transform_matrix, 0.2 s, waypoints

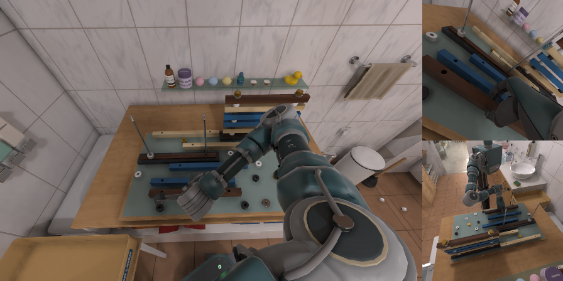R 361 -126 915, 1 1 -100, 86 -50 0, 18, tips 15 31 124, 24 64 125, 7 64 125, -10 40 61, -21 40 54. Base. Head -32 50. Camera 118 -45 1519, 55 -34 -76, -53 -85 0
matrix: 0.505 0.863 0.005 0.361 0.863 -0.505 0.008 -0.126 0.010 0.000 -1.000 0.915; gripper: 0.018; thumb: 0.015 0.031 0.124; index: 0.024 0.064 0.125; middle: 0.007 0.064 0.125; ring: -0.010 0.040 0.061; little: -0.021 0.040 0.054
base: 0.000 0.000 0.000
head: -0.559 0.865

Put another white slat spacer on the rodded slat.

matrix: 0.504 0.864 0.004 0.364 0.864 -0.504 0.008 -0.123 0.009 0.000 -1.000 0.909; gripper: 0.003; thumb: 0.017 0.052 0.116; index: 0.023 0.053 0.122; middle: 0.006 0.052 0.121; ring: -0.010 0.040 0.058; little: -0.021 0.040 0.053
